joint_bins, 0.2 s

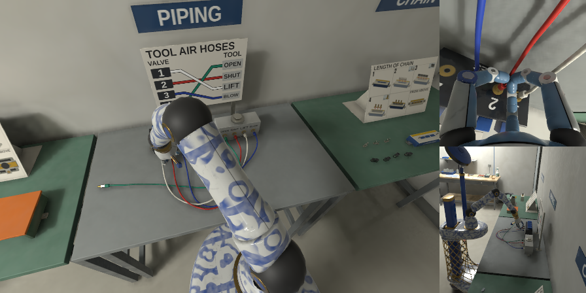R joints -27 47 -1 95 -37 18 -29, 613 220 885, 43 0 -90, 3 100 1, 0, tips 0 -15 132, 6 2 134, -4 0 134. Torso joints 585. Base. Camera 13 132 1605, 63 -16 -76, -25 -97 0

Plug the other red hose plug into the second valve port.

130 130 129 125 128 129 126 24 128 128 128 128 128 128 128 128 128 128 128 128 128
